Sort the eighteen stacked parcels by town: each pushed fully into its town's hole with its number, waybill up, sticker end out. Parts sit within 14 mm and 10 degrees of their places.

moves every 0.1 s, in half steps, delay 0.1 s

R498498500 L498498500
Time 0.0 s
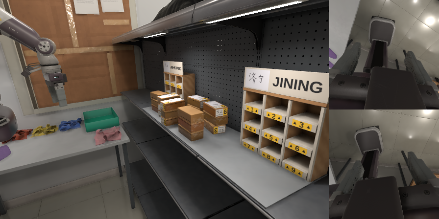C518 R385551443501600500568500427094e331455422 L344551504500600500568500427094e285459493

R508498497499502494500 L498498513505500495500
R523498494498504486500 L502498532512498490500
R547492490495506472500 L503492564521496480500
R573486487495508458500 L503482599533496470500
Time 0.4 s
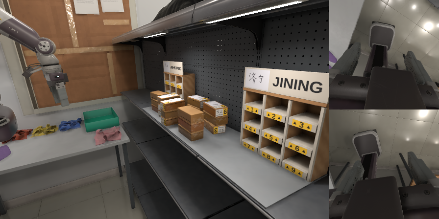C518 R391550442511599498566491425094e330455422 L345551511508599508569501428094e282458493

R592474492499510447500 L501470622542498460500
R603462498504508440500 L499456634545500456500
R601450511512502439500 L493444633545502456500
R598438526520496438500 L488432630543506454500
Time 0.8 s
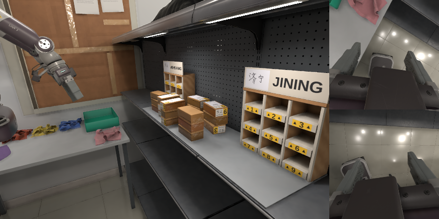C518 R412543442549587500554470421094e329456421 L345543539537585537570501428094e271456493

R575438534524490449500 L481436603536510461500
R545448539524484465500 L472444574526512473500
R529454536524482474500 L471450556519512480500
R524456532522484476500 L470454550517510481500
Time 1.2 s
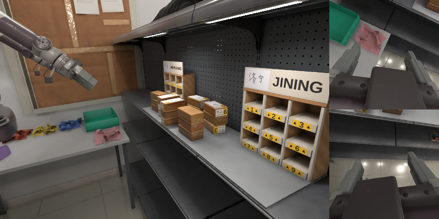C518 R424532450571568519552468421094e328455420 L341532556558566548564501423094e263455491

R509466527522484484500 L468466536512508486500
R490474524519482495500 L463476523507506493500
R480480524516482501500 L462478517505504495500
R477480522516484499500 L462480515505504495500
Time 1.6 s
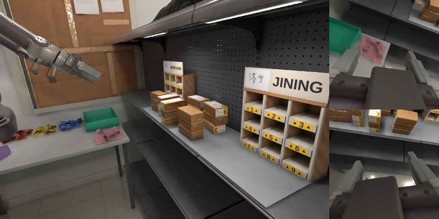C518 R424527455571559537560476424094e326454420 L334526562565558549559501419094e260454488

R479478522516484497500 L462482515505504495500
R466474526521480502500 L442480518503504495500
R441472533525470514500 L415474523502506498500
R431478526521470519500 L408480520500506500500
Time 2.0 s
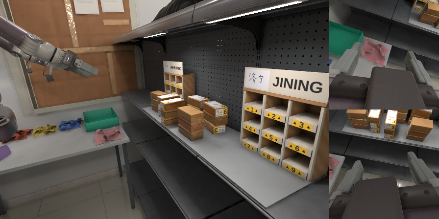C518 R416521461562555556572489432094e321454419 L321521566569554547556501417094e258454484

R442488514513478518500 L423490513496504503500
R465496506506488513500 L453496508
R489500504503494506500
L500500502
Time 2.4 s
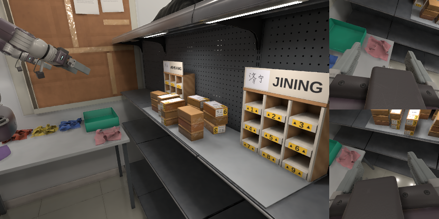C518 R407520463550556566580500439094e318454418 L310520568570555545554500416094e259454482

hold
L500498500
R498498498
hold
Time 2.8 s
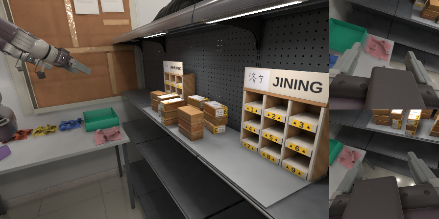C518 R407520463550556566580500440094e318454418 L310520568570556545554500416094e259454482

R496496499
hold
L500500500
R500500498
hold
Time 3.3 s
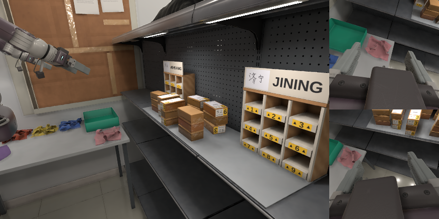C518 R407520463550556566580500440094e318454418 L310520568570556545554500416094e259454482

hold
R500508500e500510500 L500508500e500510500
R500522500e500524500 L500522500e500524500
R500534500e498538500 L500534500e500538500
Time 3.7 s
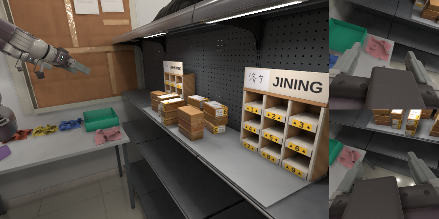C518 R407521463550556566580500440094e318457418 L310522568570556545554500416094e259457483

R500544500e500542500 L500544500e500542502
R500554500e506542501 L498554500e501544508
R500550500e504542499 L498550500498500500500e501542506
R500546500e500544500 L500546498e500544502
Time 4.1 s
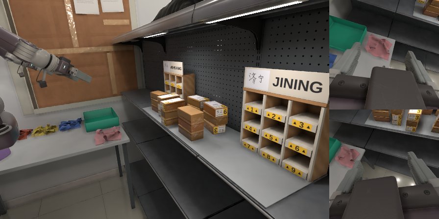C518 R407532463550556566580500440094e319466419 L310532568570556545554500416094e259466483

R500540500e498544500 L500540498e500544498
R498540498e498544500 L500542498e500544498
R498540498e498542500 L500540500e500544500
R500542500e500542500 L500540500e500542500
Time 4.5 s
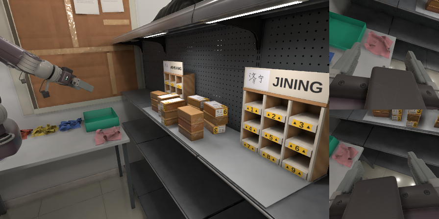C518 R407541463550556566580500440094e319476419 L310542568570556545554500416094e259476483

R500542500e500542500 L500542500e500542500
R500536500e496542501 L500538500e500544498
R500524500e492540499 L498526500e499540492
R500512498e494524499 Le499524494
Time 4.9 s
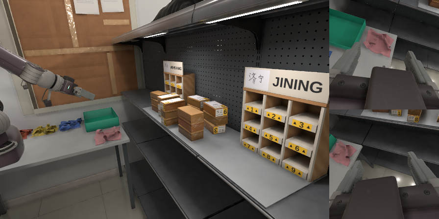C518 R407550463550556566580500440094e318485418 L310550568570556545554500416094e259485483

hold
hold
hold
hold
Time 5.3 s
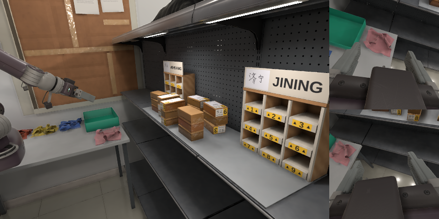C518 R407551463550556566580500440094e318486418 L310551568570556545554500416094e259486482

hold
L500500498 B503498499
B508493497
R502500502 B514488494
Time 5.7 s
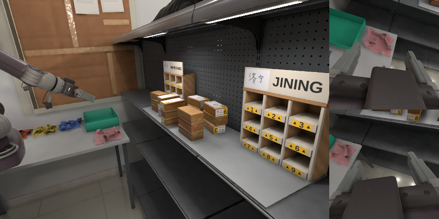C518 R408550463551556566579500439094e320486418 L311551568570556545554500416094e261486482

B520483492
B525478490
B531472487
B535468485
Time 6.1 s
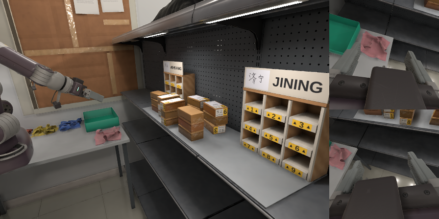C518 R423550459552556564578500437094e333486417 L330551567571556542551500414094e276486483

B539465483
B543462482
B547459481
B550456479
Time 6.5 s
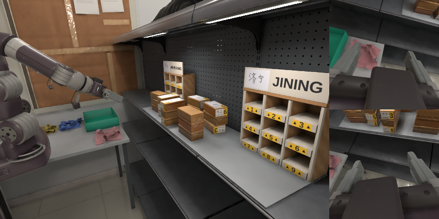C518 R448550452556556562574500433094e356486415 L361551565573556538547500412094e303486484

B551454478
B552453478
B553453478
B554452478
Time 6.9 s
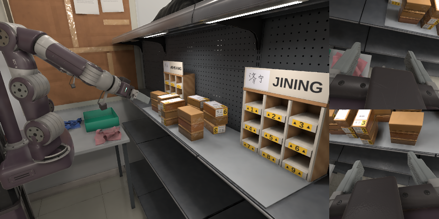C518 R479551441560556558569500428094e384486410 L400551559576556534541500409094e336486483

B552453478
B551454478
B550456479
B547459481
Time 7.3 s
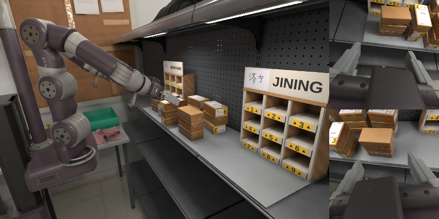C518 R509551428563556554565500424094e412486404 L437551551578556528535500406094e368486479

B543462482
B539465483
B535469485
B530473488
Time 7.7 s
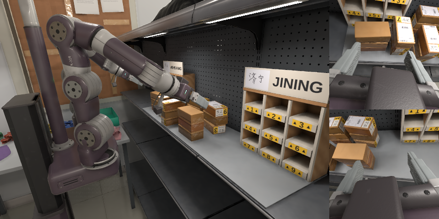C518 R531551416566556550561500420094e433486397 L466551543579556525530500405094e393486475

B526477490
R496498501 B520483492
B514488494
B508493496
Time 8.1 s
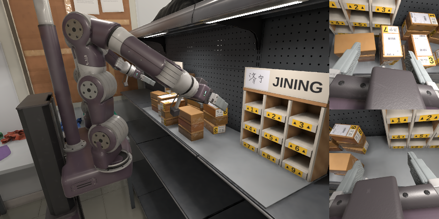C518 R543551410567556549559500419094e444486394 L481551539579556523527500404094e406486472

hold
hold
hold
hold
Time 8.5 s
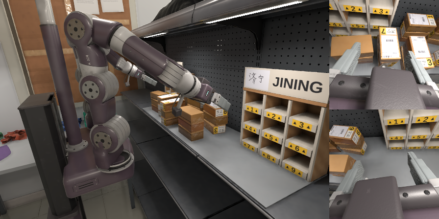C518 R542551410567556548558500419094e444486393 L481551538580556522527500404094e407486472

hold
hold
hold
hold
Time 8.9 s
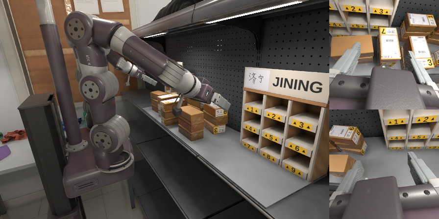C518 R543551410567556548558500419094e444486393 L481551538580556522527500404094e407486472

R492500522500498500500
R484502547500496500500
R475504577502492502500
R465506602502488502500
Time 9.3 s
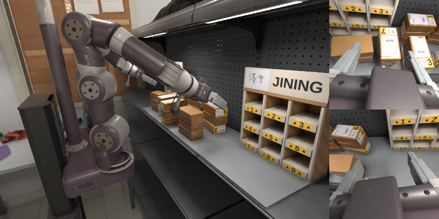C518 R540551419566556551561501421094e442486393 L481551538580556522527500404094e407486472

R457508615503486504500
R451510616503484506500
R450512618503484508500
R451514616503484508500
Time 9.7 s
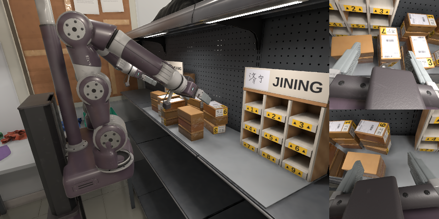C518 R530554444558557558568504427094e441486388 L481551538580556522527500404094e407486472

R450516618504482511500
R449518614502484512500
R446518611500490512500
R442516608500496510500
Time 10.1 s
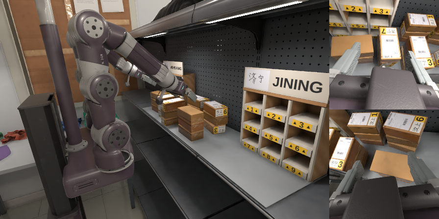C518 R519558469548561563574510434094e450485391 L481551538580556522527500404094e407486472

R437512592497504507500e522512531 Le502500500
R434510576492510503500e512512532
R434508562490514504500e509508539
R433506556490518504500
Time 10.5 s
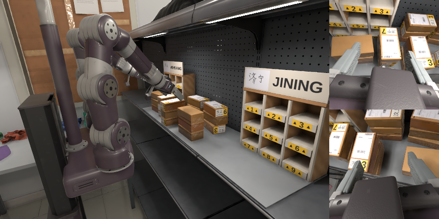C518 R505560487550566556568509428094e453487399 L481551538580556522527500404094e407486472

R434506554490522504500
R438508551490524504500
R445518546489524504500
R456528538489524504500
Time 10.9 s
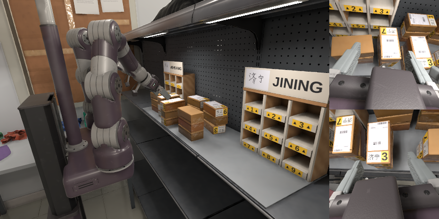C518 R492562498557572540554504416094e453490413 L481551539580556522527500404094e407486472

R481534520489518504500
R505534503490512504500
R511520494
R505506495
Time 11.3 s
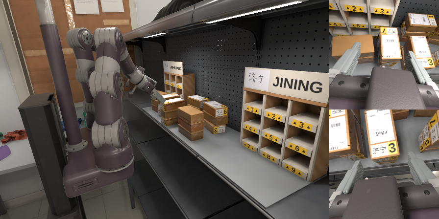C518 R490569501559575529545500411094e452493423 L481551539580556522527500404094e407486472

R501500496500500500500
hold
hold
hold
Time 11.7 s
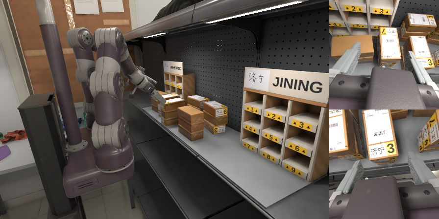C518 R490569501559575529545500411094e452493423 L481551539580556522527500404094e407486472

hold
hold
R503500495
hold
R502498498
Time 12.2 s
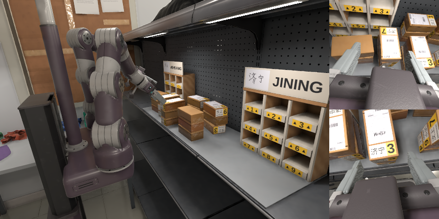C518 R491570500559575529545500411094e453493423 L481551539580556522527500404094e407486472

hold
hold
R507508503500500500497
R514518508502500500500
R522528510
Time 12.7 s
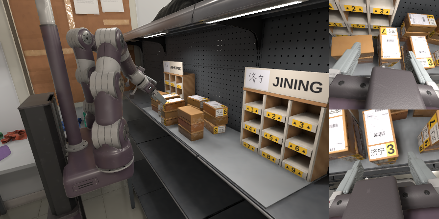C518 R492571501559575529545500411091e453494425 L481551539580556522527500404094e407486472

R526532512
R526532512
R524530510
R517522505
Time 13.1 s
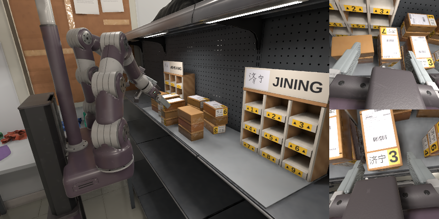C518 R497578504559575529545500411091e456497430 L481551539580556522527500404094e407486472

R513512502
R506504499
hold
hold
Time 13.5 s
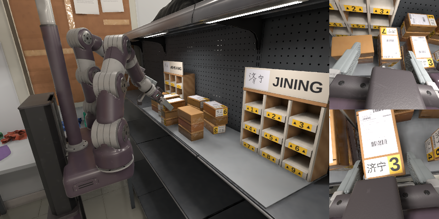C518 R499581505559575530545500411091e457498432 L481551539580556522527500404094e407486472

hold
hold
R500498498500500500479
hold
hold
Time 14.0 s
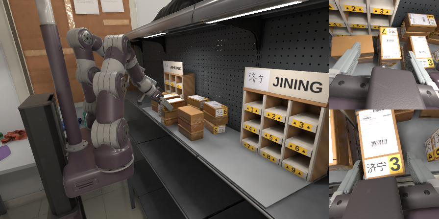C518 R499580505559575530545500411074e456498432 L481551539580556522527500404094e407486472

hold
hold
R500500498500500500496
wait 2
R502476498
R506450499502500500500
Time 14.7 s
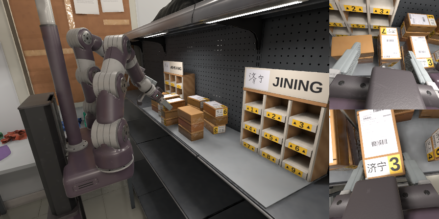C518 R499579506559575529545500411073e456498431 L481551539580556522527500404094e407486472

R518426499514498498500
R532414495528494495500
R548416473532490495500
R559426453529488493500
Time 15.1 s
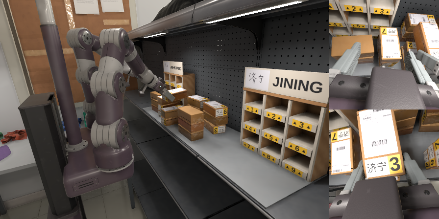C518 R506563504559568544549513414073e457492419 L481551539580556522527500404094e407486472

R562436438525486494500
R559442433523486494500
R558444427519488495500
R559442421517490493500
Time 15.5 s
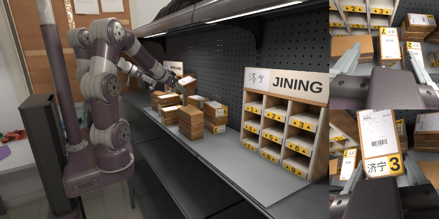C518 R520550490555557561559525423073e456488401 L481551539580556522527500404094e407486472

R562438410517494491500
R560438400512498490500
R556438393508506486500
R556440389504512485500
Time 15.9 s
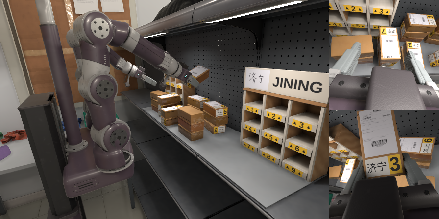C518 R532537469557546568563528428073e448486390 L481551539580556522527500404094e407486472

R553438385501516484500
R550446382498518486500
R551458373494522487500
R551472371492524491500
